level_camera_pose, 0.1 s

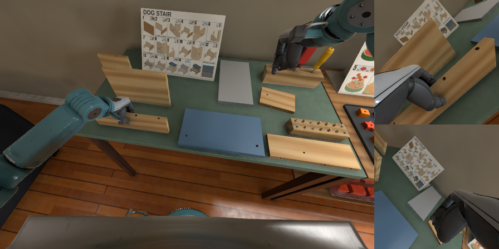R 246 265 358, 0 100 0, 2 0 100, 0, tips 21 44 80, 18 48 125, 6 44 75. L -236 499 367, 0 100 0, -16 0 -99, 13, tips 15 -30 125, 21 -58 126, 4 -58 126. Base. Camera 1367, 0 83 56, 100 0 0
R562566339500600500502500600000t500500500i500500500m500500500 L441625342500600500484500401013t500500500i500500500m500500500 B500500500

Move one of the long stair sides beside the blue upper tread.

Ri499500500 L441625342500600500484500401000t502482494i499511495m500506497
